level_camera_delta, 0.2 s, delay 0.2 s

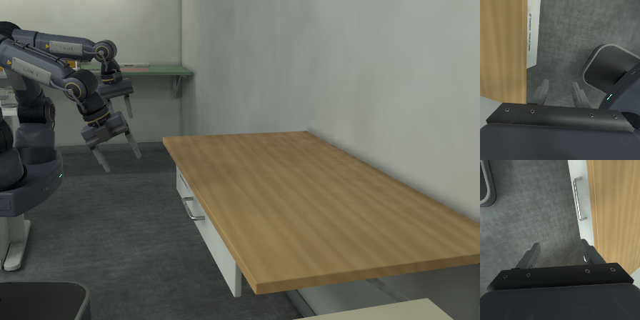R -305 382 1272, 41 90 13, 90 -42 10, 80. L -391 343 1655, 20 98 6, -90 21 -38, 45. Base. Camera 1354, 1 28 96, 100 -3 0

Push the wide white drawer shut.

done
